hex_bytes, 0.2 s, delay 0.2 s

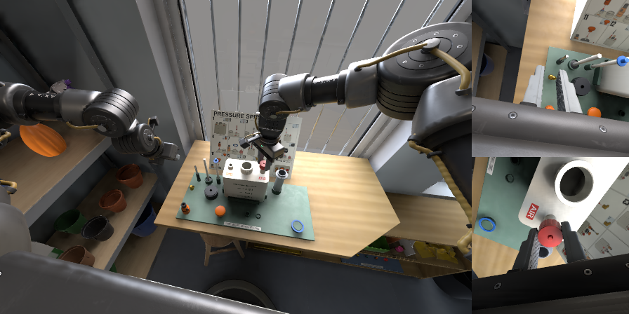R 105 473 405, 0 100 0, -53 0 85, 31. L -234 451 423, 9 85 51, 98 0 -18, 19. Base. Camera 686, 0 73 68, 100 0 0

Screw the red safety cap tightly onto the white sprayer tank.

8047F5834800800800FF8800800800800800800D4D800800800
